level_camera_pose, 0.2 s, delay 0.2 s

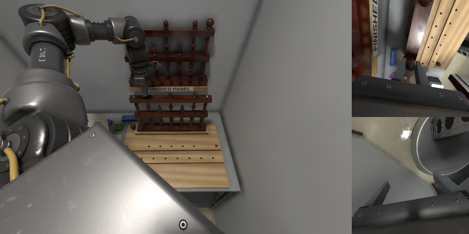R 206 988 -297, -1 100 2, -77 -2 64, 110. L -158 480 572, 0 100 0, 1 0 -100, 23. Base. Head 39 50. Camera 1609, 0 77 64, 100 0 0
R552747176499600502423498564110 L461620393500600500501500400023 B500500500 E500500

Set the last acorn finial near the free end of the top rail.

L460625393500600500501500400000
